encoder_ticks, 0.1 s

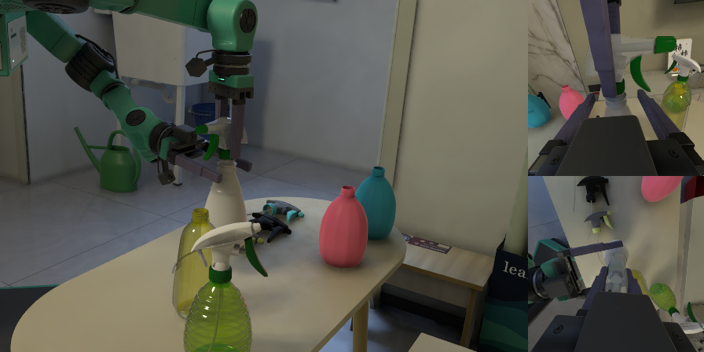R joints 107 53 -115 95 100 -79 11, 510 -271 243, 0 0 -100, 47 -88 0, 31. L joints 50 -6 -94 51 -65 -23 127, 516 -277 203, 68 -72 -17, -73 -69 0, 80. Torso joints 563. Camera 325 -1291 533, 23 92 -31, 97 -22 6
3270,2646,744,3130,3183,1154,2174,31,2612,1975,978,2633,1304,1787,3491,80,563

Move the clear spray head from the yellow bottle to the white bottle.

3269,2645,744,3129,3183,1154,2174,0,2612,1974,979,2632,1307,1789,3488,80,563
